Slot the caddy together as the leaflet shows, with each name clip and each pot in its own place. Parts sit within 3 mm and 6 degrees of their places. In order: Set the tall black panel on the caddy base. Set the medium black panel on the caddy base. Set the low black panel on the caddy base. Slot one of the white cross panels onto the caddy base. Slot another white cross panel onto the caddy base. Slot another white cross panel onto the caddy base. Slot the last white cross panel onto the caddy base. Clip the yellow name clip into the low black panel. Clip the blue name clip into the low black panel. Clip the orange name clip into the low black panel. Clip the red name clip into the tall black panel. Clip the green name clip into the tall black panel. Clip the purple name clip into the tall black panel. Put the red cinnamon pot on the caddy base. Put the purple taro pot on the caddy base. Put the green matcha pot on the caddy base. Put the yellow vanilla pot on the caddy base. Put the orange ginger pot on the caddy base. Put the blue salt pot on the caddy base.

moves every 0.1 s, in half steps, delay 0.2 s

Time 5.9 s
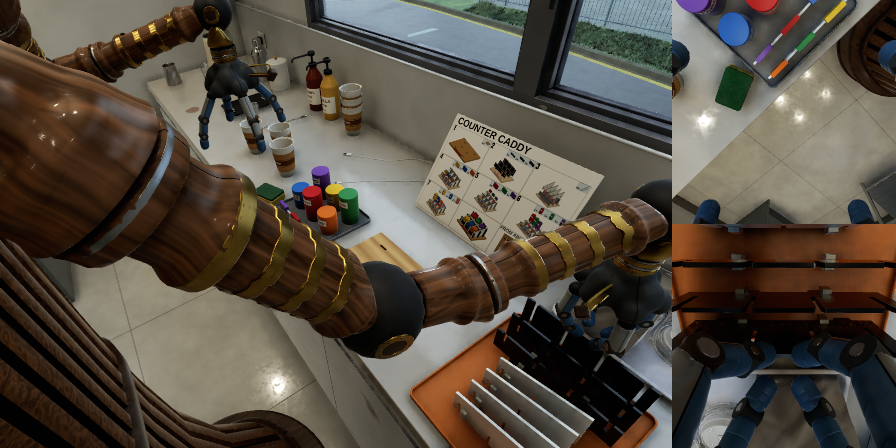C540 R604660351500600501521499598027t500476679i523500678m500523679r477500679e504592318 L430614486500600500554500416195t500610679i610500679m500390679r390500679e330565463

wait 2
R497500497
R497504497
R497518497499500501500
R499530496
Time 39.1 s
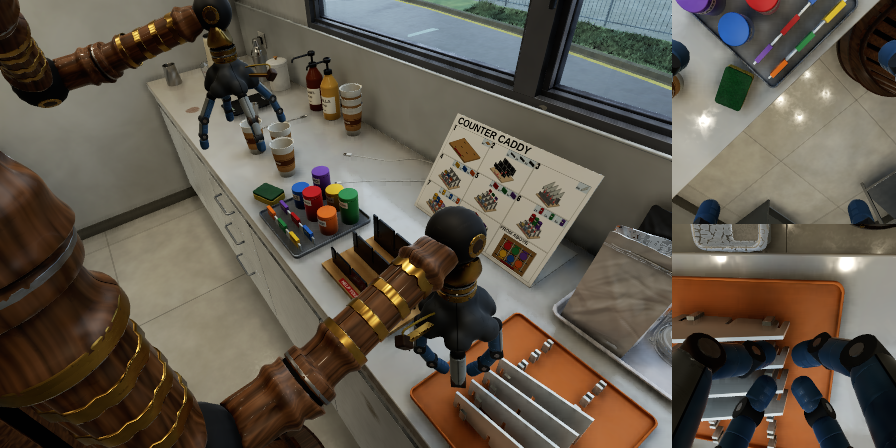C540 R542664336509598484522514597027t500476679i523500678m500523678r477500679e453611286 L430614486500600500554500416195t500610679i610500679m500390679r390500679e330565463

R545506418495500494500e502500496
R535504435e503500497
R523502454497500497500
R514502474497500497500
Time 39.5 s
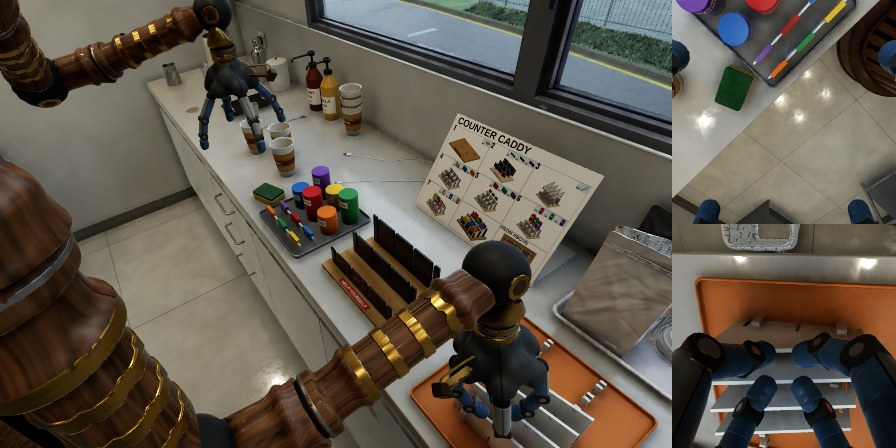C540 R554665318513597480522517596027t500476679i523500678m500523678r477500679e453611283 L430614486500600500554500416195t500610679i610500679m500390679r390500679e330565463

hold
R500500497
hold
hold
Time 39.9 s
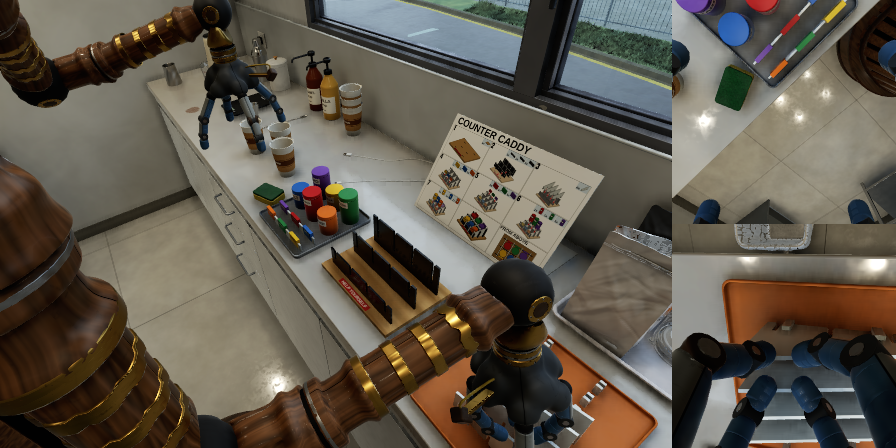C540 R557665311514597479522518596027t500476679i523500678m500523678r477500679e454611283 L430614486500600500554500416195t500610679i610500679m500390679r390500679e330565463

R497502497
R497506497499500499500
R497518497
R499530496
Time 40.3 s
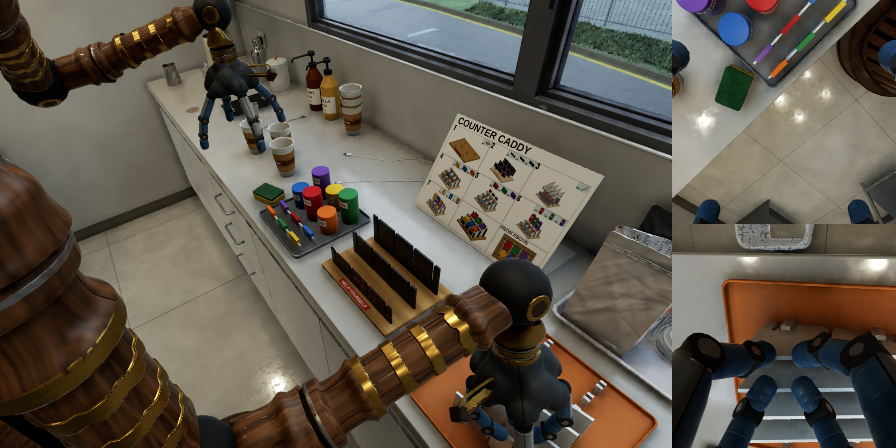C540 R557666311514597479522518596027t500476679i523500678m500523678r477500679e453611283 L430614486500600500554500416195t500610679i610500679m500390679r390500679e330565463

R500532497
R500524497
R500512497
hold
